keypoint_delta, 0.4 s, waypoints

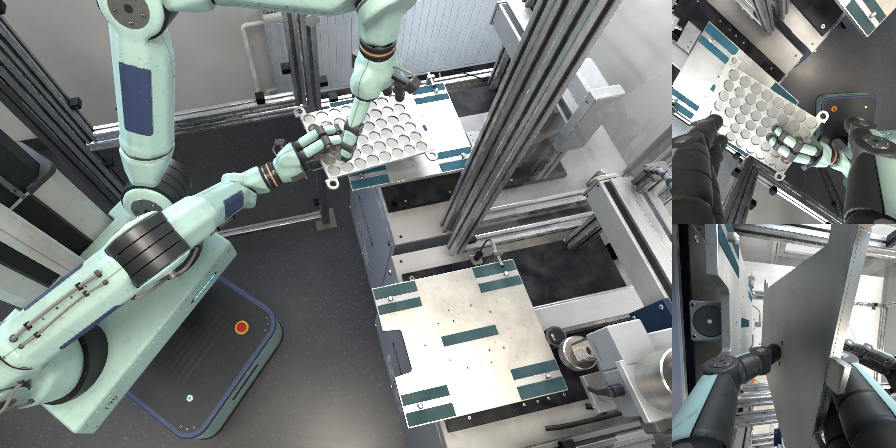R 2 842 635, 90 -16 40, -15 -99 -7, 0, tips 0 -14 176, 15 6 176, -15 4 176. L 58 694 571, 0 100 0, -54 0 -84, 152, tips 0 92 177, 15 -91 178, -15 -91 178. Camera 913, -2 90 44, 100 2 0

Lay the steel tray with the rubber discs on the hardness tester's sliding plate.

R484492363500495500498495500t500522491i500480488m500477486 L500500499
